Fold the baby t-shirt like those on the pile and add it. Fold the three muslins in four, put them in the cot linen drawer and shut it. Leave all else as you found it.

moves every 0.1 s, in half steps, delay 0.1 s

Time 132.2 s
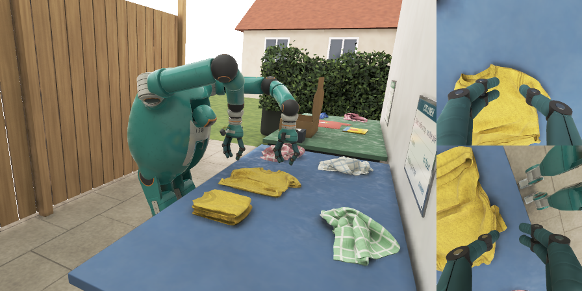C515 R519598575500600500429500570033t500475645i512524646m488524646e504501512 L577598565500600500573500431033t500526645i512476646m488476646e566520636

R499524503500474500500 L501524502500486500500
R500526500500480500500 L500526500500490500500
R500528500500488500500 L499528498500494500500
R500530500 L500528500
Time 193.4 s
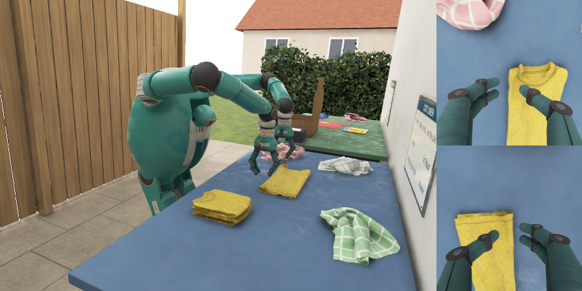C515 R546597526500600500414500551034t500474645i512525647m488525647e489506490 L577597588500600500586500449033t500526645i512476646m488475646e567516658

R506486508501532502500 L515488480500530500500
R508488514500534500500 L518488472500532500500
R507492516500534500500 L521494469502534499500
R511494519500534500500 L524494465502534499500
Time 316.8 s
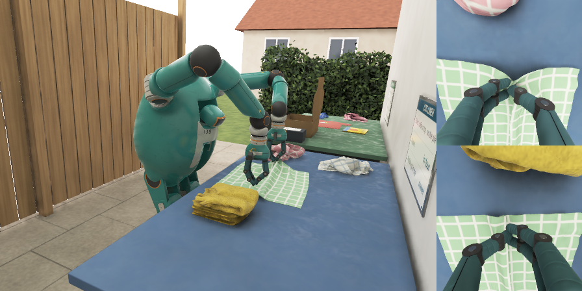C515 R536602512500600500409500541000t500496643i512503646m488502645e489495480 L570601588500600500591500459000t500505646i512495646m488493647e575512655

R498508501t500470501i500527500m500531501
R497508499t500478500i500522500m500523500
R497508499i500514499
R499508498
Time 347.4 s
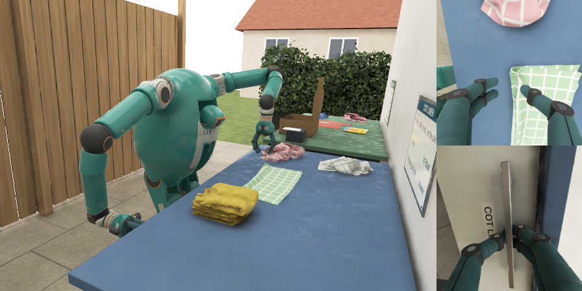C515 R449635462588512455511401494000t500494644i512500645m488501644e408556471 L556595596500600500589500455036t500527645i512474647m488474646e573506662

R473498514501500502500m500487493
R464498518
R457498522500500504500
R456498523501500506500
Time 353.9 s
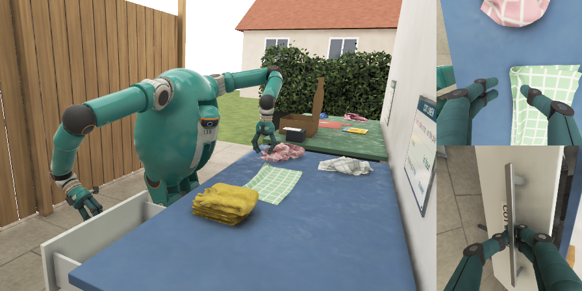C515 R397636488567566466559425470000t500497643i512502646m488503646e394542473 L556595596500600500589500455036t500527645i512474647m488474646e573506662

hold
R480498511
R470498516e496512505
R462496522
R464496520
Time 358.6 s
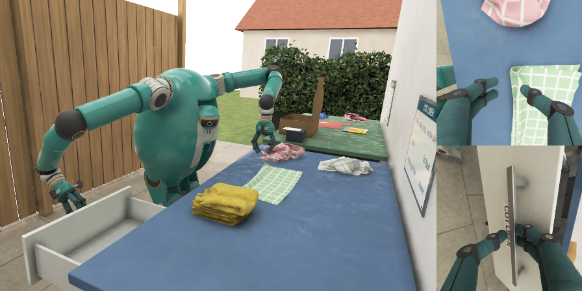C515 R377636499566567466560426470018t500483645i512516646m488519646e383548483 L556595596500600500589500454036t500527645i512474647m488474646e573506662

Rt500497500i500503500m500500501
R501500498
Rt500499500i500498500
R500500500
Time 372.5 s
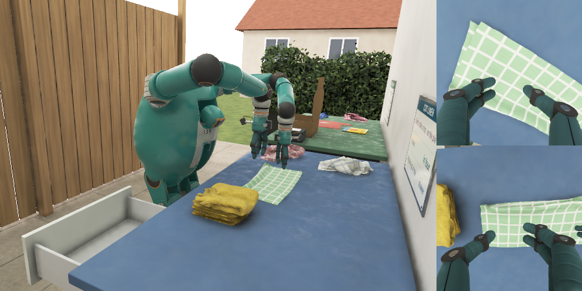C515 R540583533499600500546500589046t500468645i512531646m488531647e494504481 L572600559500600500497500400046t500532645i512469647m488469646e575516628

R513550547501500497500 L503510453499528498500
R511552548 L501514454500528500500
R511550548 L502514456500530500500
R513552547 L502514456500530500500
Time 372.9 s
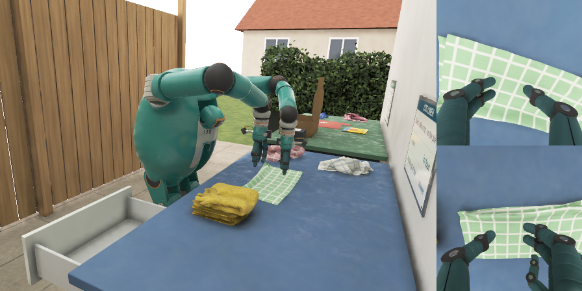C515 R543594544500600500546500589046t500468645i512531646m488531647e503511488 L573603549500600500474500403046t500532645i512469647m488469646e572520618

R512550545 L500512457500528500500
R510540537 L502508465500522500500
R507528526 L501506475499516498500
R505514513 L500504487499508498500
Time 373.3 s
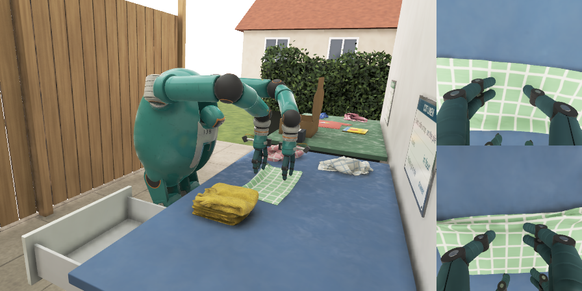C515 R545604552500600500546500589046t500468645i512531646m488531647e508516494 L573605541499600500458500409046t500532645i512469647m488469646e570523612

hold
hold
hold
R500506500 L500504500
R502510499e505500504 L502510499
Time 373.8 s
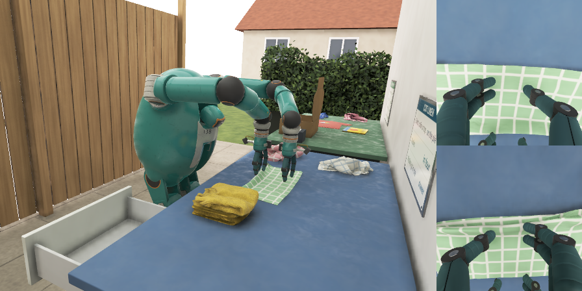C515 R546605554500600500546499589046t500468645i512531646m488531647e509518495 L573605540500600500455500411046t500532645i512469647m488469646e569524610

R506516499 L502516499
R509520500 L500518500
R506522499 L500520500
R506522499 L503522501
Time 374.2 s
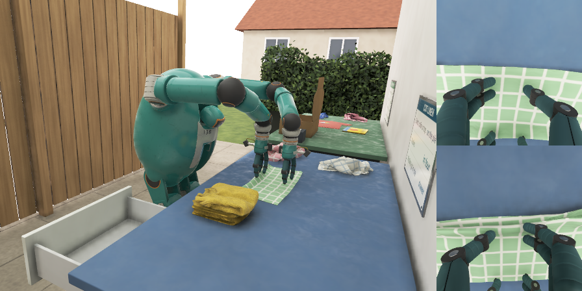C515 R547609554500600500546499589046t500468645i512531646m488531647e510520496 L573609539500600500455500411046t500532645i512469647m488469646e569526610

R506518499 L503518501
R504512500 L500512500
R502506499
hold
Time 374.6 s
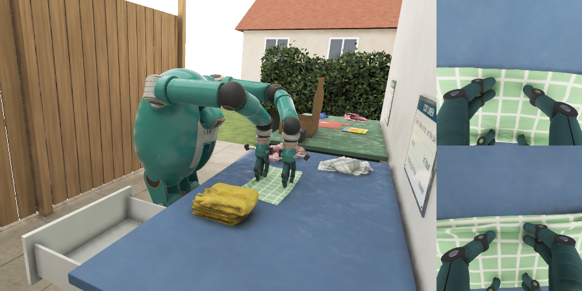C515 R548613554500600500545499589046t500468645i512531646m488531647e510522497 L573612540500600500455500411046t500532645i512469647m488469646e568528609

R500502500
Lt500500501
hold
R500504500 L500504500
R500506500 L500506500t500501500
hold
Rt500500501i500501501
L500506500
Lt500502501
Rt500504500i500497500m500496500 Lt500497501i500504500m500504501
Rt500505500i500495500m500495500 Lt500496500i500505500m500504500
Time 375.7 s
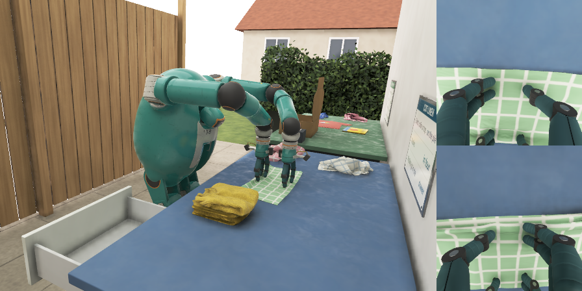C515 R548613554500600500545499589045t500468646i512530646m488531646e511522497 L573612539500600499455499411045t500531645i512469647m488469646e568528609

Rt500506500 Lt500495500m500505500
Rt500506500i500495500m500495500 Lt500495500i500505500m500505500
Rt500506500i500495500m500495500 Lt500495500i500505500m500505500
Rt500506500m500495500 Lt500495500i500505500m500505500
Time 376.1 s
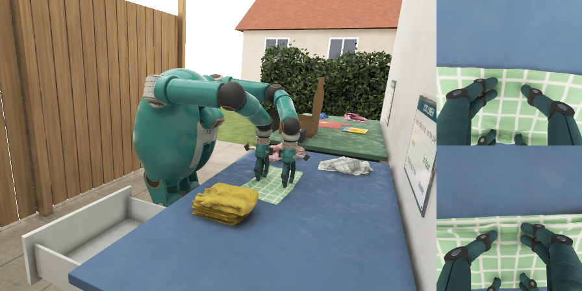C515 R548613554500600500546500589036t500473646i512526646m488525646e511522497 L573612539500600499455499411036t500527645i512474647m488474647e568528609

Rt500505500i500496500m500495500 Lt500495500i500505500m500505500
Rt500505500i500496500m500495500 Lt500495500i500505500m500505500
Rt500505500i500496500m500495500 Lt500495500i500505500m500505500
Rt500505500i500496500m500495500 Lt500496500i500505500m500505500
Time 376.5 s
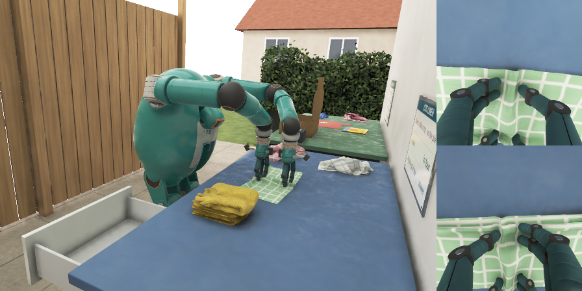C515 R548613554500600500546500589025t500478646i512522646m488519647e511522497 L573612539500600499455499411026t500522645i512480647m488479646e568528609

Rt500505500i500496500m500495500 Lt500496500i500505500m500505500
Rt500505500i500496500m500495500 Lt500496500i500505500m500505500
Rt500505500i500496500m500495500 Lt500496500i500505500m500505500
Rt500505500i500496500m500495500 Lt500496500i500505500m500505500
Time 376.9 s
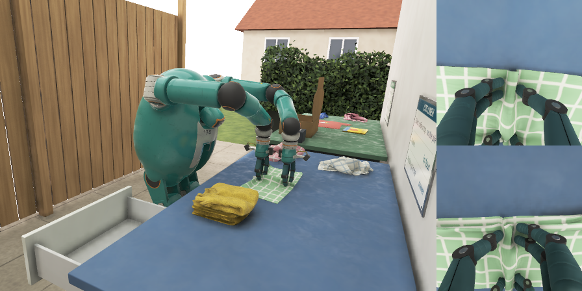C515 R548613554501600500546500589016t500483645i512519646m488514647e511522497 L573612539500600499455499411016t500518645i512485646m488484646e568528609

Rt500505500i500496500m500495500 Lt500496500i500505500m500504500
Rt500505500i500496500m500494500 Lt500496500i500505500m500505500
Rt500505500i500496500m500494500 Lt500496500i500505500
Rt500503500i500495500m500494499 Lt500496500i500505500m500505500
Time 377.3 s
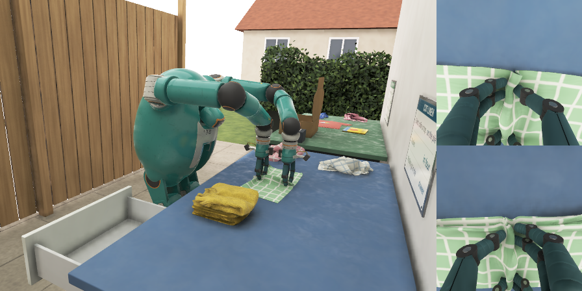C515 R548613554501600500546499589009t500487646i512516646m488510647e511522497 L573612539500600499455499411008t500514645i512489647m488488646e568528609

Rt500500499i500495500m500493499 Lt500496500i500505500m500505500
Ri500495500m500493499 Lt500501500i500506500m500505500
Ri500495500 Lt500501500i500506500m500501500
Ri500495500m500499499 Li500507499m500501499
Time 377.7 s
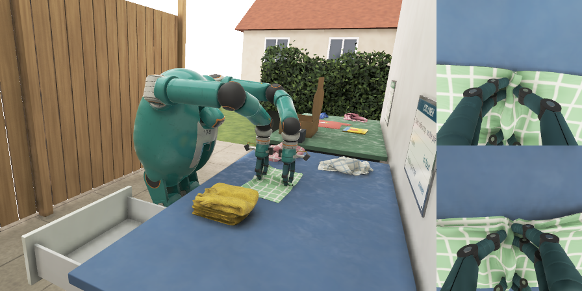C515 R548613554501600500545499589004t500487646i512511647m488506647e511522497 L573612539500600500455500411005t500513646i512493648m488490647e568528609

Rt500501500i500495500 Lt500490496i500507496m500508496
R498508496t500501500i500495500 Lt500481491i500513492m500515493
Ri500499500m500498500 Lt500474486i500518489m500520490
Rt500510496i500493497m500491497 Lt500477488i500518490m500519491
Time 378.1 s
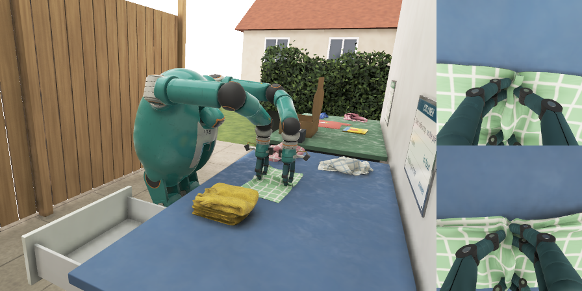C515 R548612554501600501545499589003t500486646i512507647m488506647e511522497 L573612539500600500455500411001t500512645i512496646m488492646e568528609

Rt500519491i500486493m500485493
Rt500524487i500482490m500481489
Ri500483491m500482490
Rm500483491
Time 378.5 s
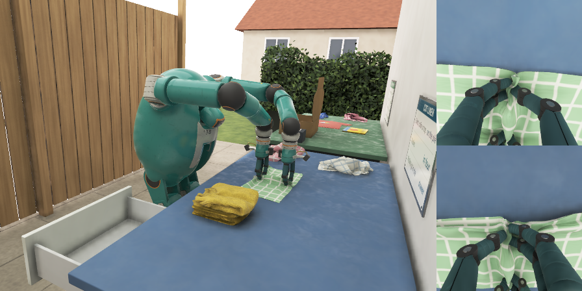C515 R548613554501600500546499589000t500489645i512504645m488502645e510522497 L573612539500600499455500411000t500510644i512496646m488493646e568528609

hold
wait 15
R497484499 L504484503
R496462497 L504464503
R497446499 L503446501
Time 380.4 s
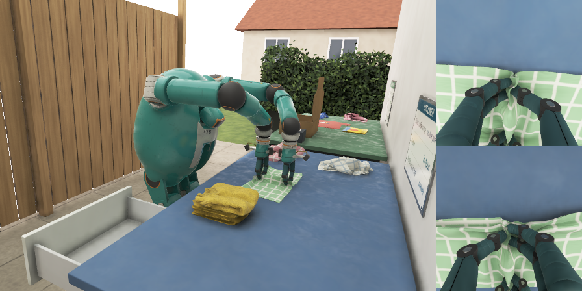C515 R548610553500600500545499589000t500489644i512504645m488502645e510520496 L573610540500600500455500411000t500509644i512496646m488494646e569526610

R498442501 L501444502
R498442501e493460499 L498442501
R498442501 L498444501
R500442500 L500442500
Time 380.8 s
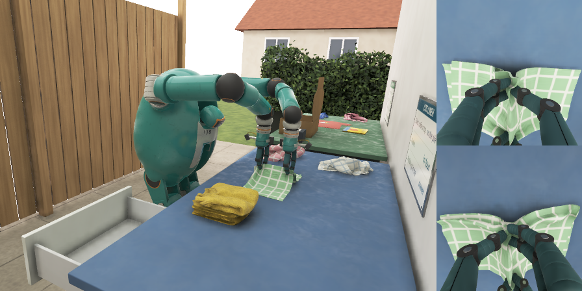C515 R548599553501600500546499589000t500489644i512503645m488502645e509514495 L573599540500600500455500411000t500509644i512496646m488494646e569520612

R500446500 L499444498
R500442500 L502442499
R498442501 L500442500
R498442501 L497442499
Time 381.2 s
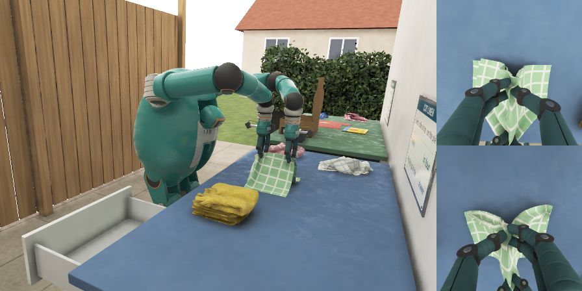C515 R548586553501600500546499589000t500489644i512503645m488502645e506506494 L574586540500600500454500411000t500509644i512496646m488494646e569513613

R499444498500498500500e489466501 L500444500501496502500
R498448492500486500500e487468497 L505448506500486500500
R498454487501474502500 L508454512500474500500
R496458484499468503500 L509458513500468500500
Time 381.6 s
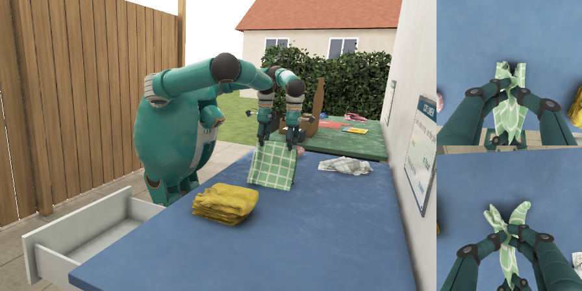C515 R548572552501600500539499592000t500489644i512503645m488502645e503498493 L574572541500600500461500408000t500509644i512496646m488494646e569505615

R498458483500468500500 L509458513500468500500
R500472482500468500500 L507472514500468500500
R500490482498468501500 L505490513500468500500e499484512
R503498483500468500500 L505498513500468500500
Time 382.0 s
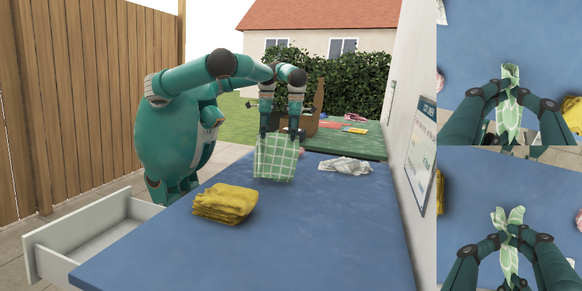C515 R547565548500600500515500599000t500489644i512503645m488502645e500497490 L576565544500600500484500401000t500509644i512496646m488495646e569500618

R503498483500468500500 L506498515498468501500
R503498483500470500500 L503498514498468501500
R503498483500470500500 L503498514500468500500
R504498482500468500500e494500492 L501498515500468500500
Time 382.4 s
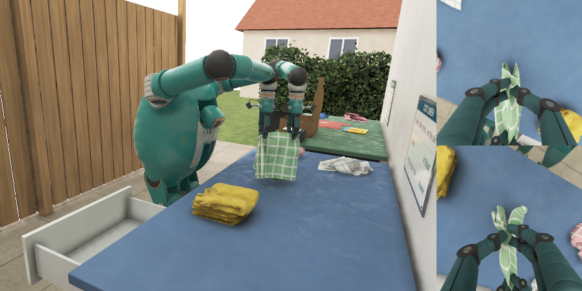C515 R548564544500600501491499600000t500489644i512503645m488502645e499499488 L577564547500600500509500400000t500509644i512496646m488495646e569499621

R506498481500468500500 L500498513500468500500
R507496483500468500500 L500496513500470500500
R508496485500468500500 L498496514500470500500
R508496485498470501500 L496498513500468500500
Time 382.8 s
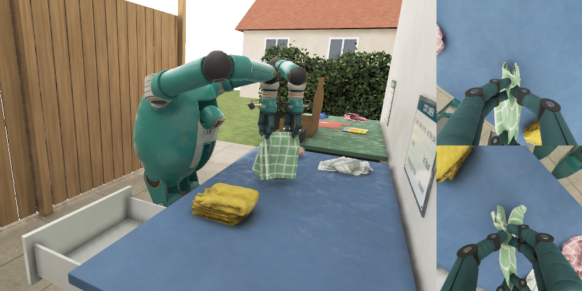C515 R549564541500600501470499595000t500489644i512503645m488502645e498499486 L577563549500600500530500405000t500509644i512496646m488495645e570498623

R510498484498468501500 L496498513498468501500
R510498484500468500500 L496498513498468501500
R511498486500468500500 L496498513500468500500
R512496485499468498500 L495496512500468500500
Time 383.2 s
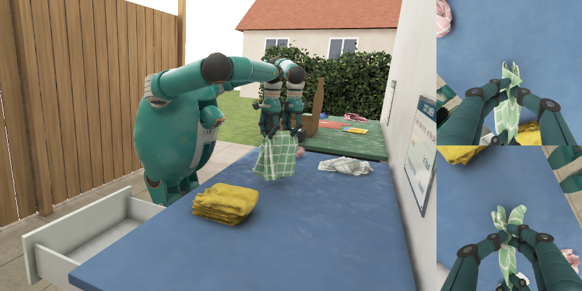C515 R551563537500600501445499584000t500489644i512503645m488502645e497501485 L575563553500600500555500416000t500509644i512496646m488495645e570496627

R513496486500468500500e498500501 L494496510500468500500e496484509
R513496486500470500500e501498502 L491496509500468500500
R514496488500470500500e501502502 L491496509500468500500
R514500488500468500500e504506500 L492500511500468500500
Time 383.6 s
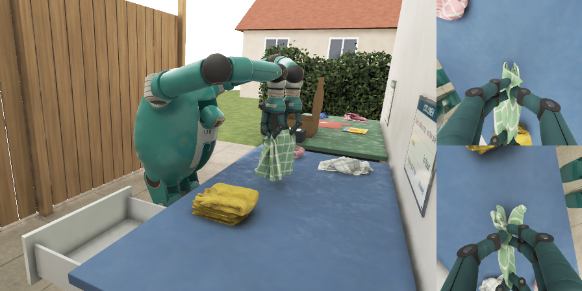C515 R554562534500600501427500568000t500489644i512503645m488502645e498502485 L574562555500600500573500432000t500509644i512496646m488495645e569493629

R517496489499468498500 L491494509497470499500
R513500491500470500500 L488500508498470501500
R512496492500474500500 L489498505500474500500
R507500496500484500500 L493500504500484500500
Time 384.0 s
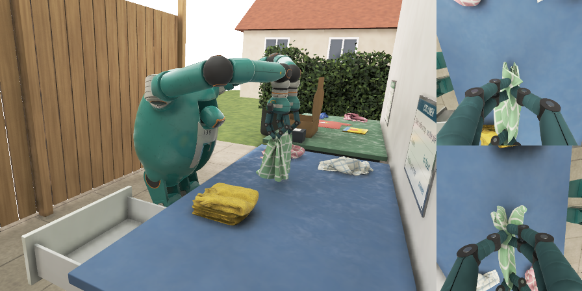C515 R557562532500600501413499549000t500489644i512503645m488502645e499503486 L572561557500600500587500451000t500509644i512496646m488495645e569491631

R502502499
hold
hold
hold
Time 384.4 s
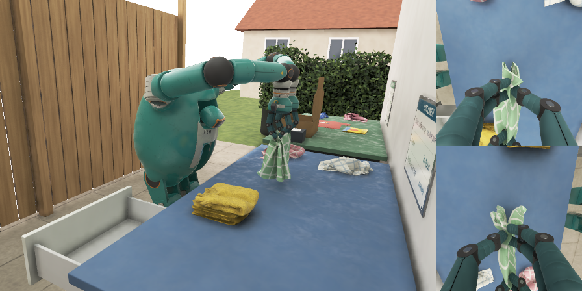C515 R558562532500600501411500545000t500489644i512503645m488502645e499503486 L571561557500600500589500455000t500509644i512496646m488495645e569491631

hold
hold
hold
hold
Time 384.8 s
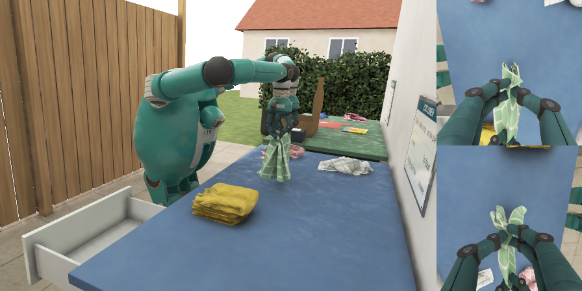C515 R558562532500600501411500545000t500489644i512503645m488502645e499503486 L571561557500600500589500455000t500509644i512496646m488495645e569491631

hold
B497499500
B489498500
B478497500
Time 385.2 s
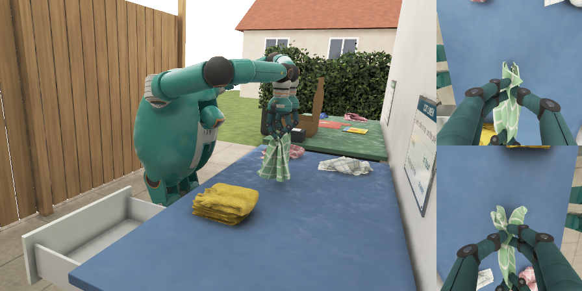C515 R558562532500600501411499545000t500489644i512503645m488502645e497503486 L571562557500600500589500455000t500509644i512496646m488495645e567491631

B467495500
B456493499
B448491499
B442490499
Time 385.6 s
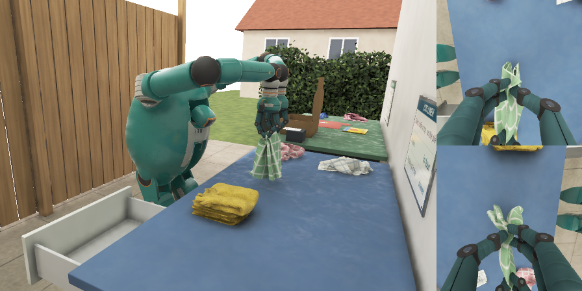C515 R545562536500600501411499546000t500489644i512503645m488502645e485503490 L558561561500600500589500455000t500509644i512496646m488495645e556491635

B438490499
B437490499
B437490500
B439490500
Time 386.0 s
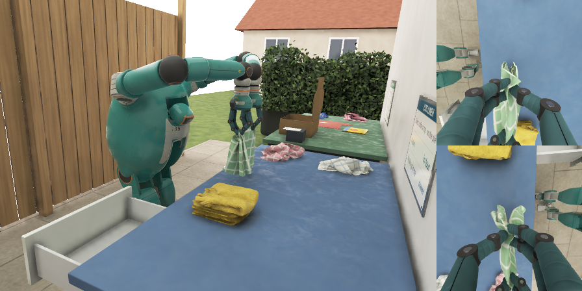C515 R515562545500600501411500546000t500489644i512503645m488502645e452503500 L528561571500600500589500454000t500509644i512496646m488495645e523491645

B444491499
B452492499
B460493499
B470495500
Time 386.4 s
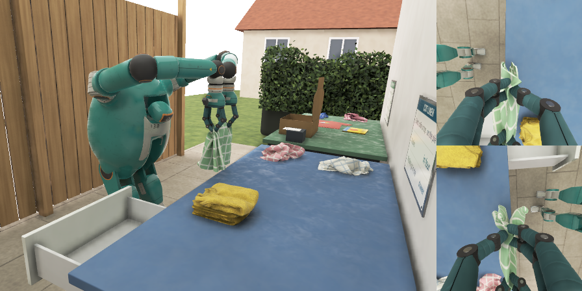C515 R492562552500600501411500546000t500489644i512503645m488502645e431503507 L505561578500600500589500454000t500509644i512496646m488495645e502491652

B480497500
hold
B499498500
B501496500
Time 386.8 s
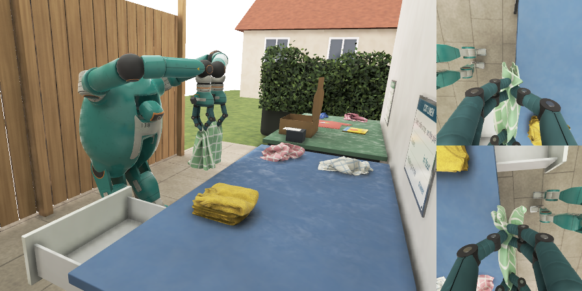C515 R485562555500600501411500546000t500489644i512503645m488502645e426503509 L498561580500600500589499454000t500509644i512496646m488495645e497491653

B500493500
B499491500
B498488500
B498485500
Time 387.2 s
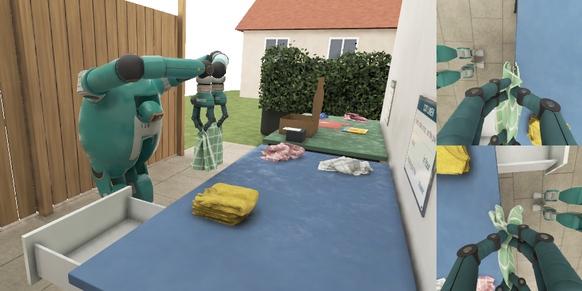C515 R484562552500600501411500546000t500489644i512503645m488502645e425503507 L497561578500600500589500454000t500509644i512496646m488495645e496491651

B498482500
B499479500
B499477500
B498475500
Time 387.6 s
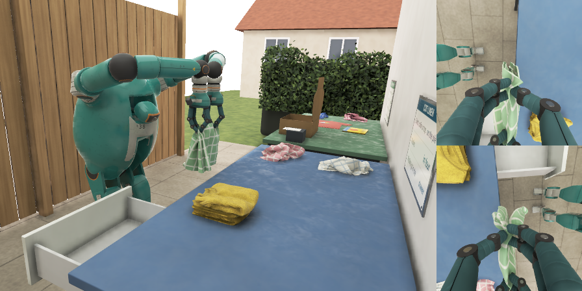C515 R480562546500600501411500546000t500489644i512503645m488502645e420503500 L493561571500600500589500454000t500509644i512496646m488495645e492491645

B498473500
B498471500
B498469500
B498468500
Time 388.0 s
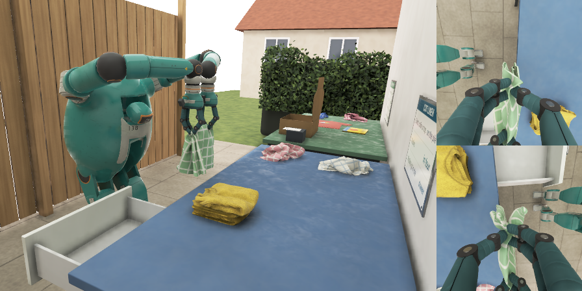C515 R474562536500600501411500546000t500489644i512503645m488502645e414503490 L487561561500600500589500454000t500509644i512496646m488495645e485491634

B497466500
B497465500
B497463500
B498462500
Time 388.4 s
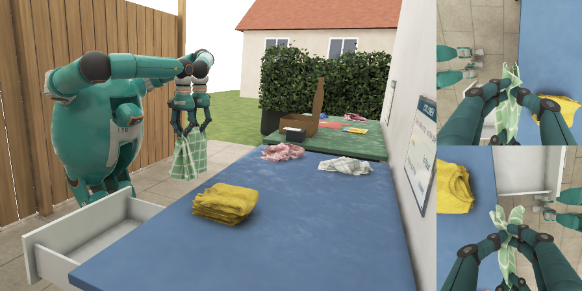C515 R465562521500600501411500546000t500489644i512503645m488502645e404503474 L478561547500600500589500454000t500509644i512496646m488495645e475491618

B498462500
B497461500
B497461500
B497461500
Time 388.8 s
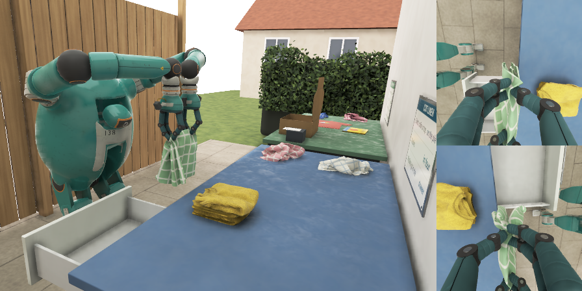C515 R457562508500600501411499546000t500489644i512503645m488502645e398503463 L471561534500600500589500454000t500509644i512496646m488495645e469491607

B497461500
B497461500
B498462500
B498463500
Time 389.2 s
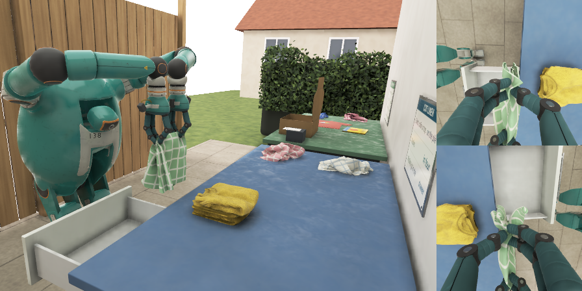C515 R448562493500600501411500546000t500489644i512503645m488502645e388503448 L461561519500600500589500454000t500509644i512496646m488495645e460491593

B497464500
B497465500
B498466500
B498467500
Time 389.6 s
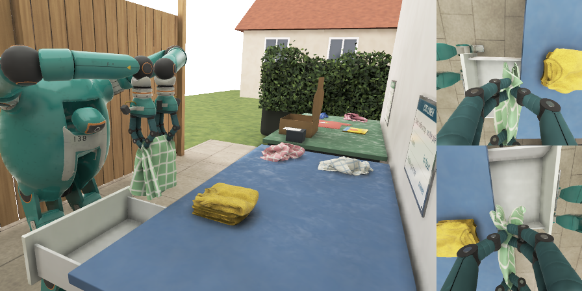C515 R440562480500600501411500546000t500489644i512503645m488502645e380503434 L453561505500600500589500454000t500509644i512496646m488495645e451491579

B498469500
B498471500
B498473500
B498475500
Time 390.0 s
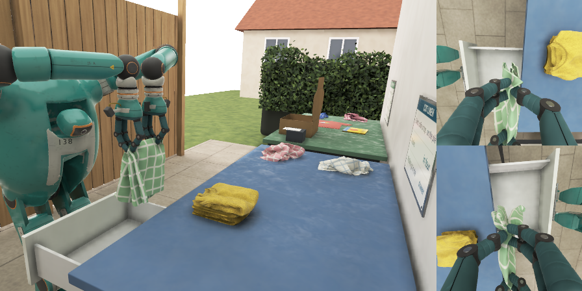C515 R432562466500600501411500546000t500489644i512503645m488502645e371503420 L445561492500600500589500454000t500509644i512496646m488495645e443491564

B498477500
B499480500
B499483500
B499485500
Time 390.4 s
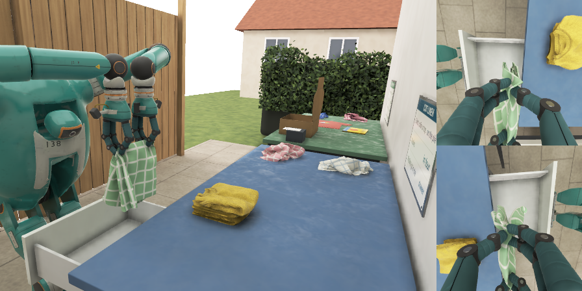C515 R426562458500600501411500546000t500489644i512503645m488502645e367503412 L440561484500600500589500454000t500509644i512496646m488495645e438491557

B499488500
B499491500
B500494500
B500496500
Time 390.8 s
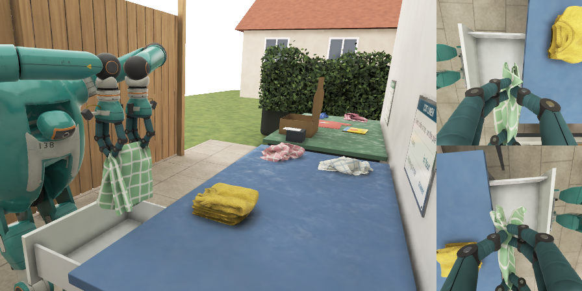C515 R424562454500600501411500546000t500489644i512503645m488502645e365503409 L437561480500600500589500454000t500509644i512496646m488495645e436491554

hold
hold
hold
E500501
